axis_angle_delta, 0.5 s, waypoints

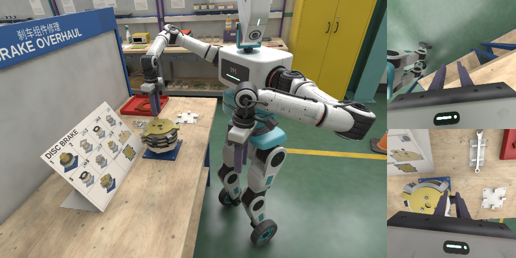R 477 -203 172, 0 0 -100, -78 -62 0, 24. L 380 361 189, 0 0 -100, 86 50 0, 36. Base. Camera 767 798 707, -37 -75 -54, -88 47 -6

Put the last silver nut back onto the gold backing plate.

right position: -4.0 -6.7 -3.5; rotation: -0.01 0.00 1.00 66.3
left position: 0.0 0.0 0.0; rotation: 1.00 0.04 -0.04 0.1
base: 0.0 0.0 0.0
